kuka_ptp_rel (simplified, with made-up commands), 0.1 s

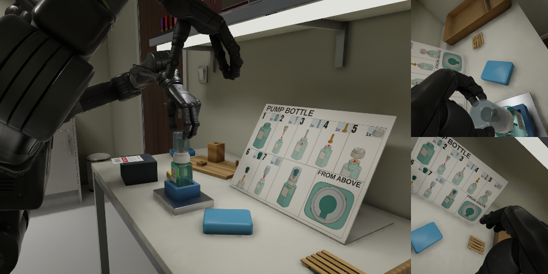R joints 156 68 -92 104 -79 104 -143, 395 -348 360, 0 0 -100, 100 0 0, 96, tips 15 -12 123, 21 106 124, 4 106 125, -13 107 122, -28 104 102. L joints 115 17 -79 96 99 -68 14, 444 -89 200, -1 1 -100, -36 93 1, 38, tips 15 -19 124, 24 -72 126, 6 -72 125, -10 -43 56, -22 -42 51. Torso joints 181. Base. Camera 175 -870 347, 39 90 -19, 92 -40 -1

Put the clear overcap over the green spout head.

L: PTP_REL {A1 -0.27, A2 0.11, A3 -0.15, A4 0.34, A5 -0.33, A6 0.23, A7 0.17}
L: GRIP(23.1)
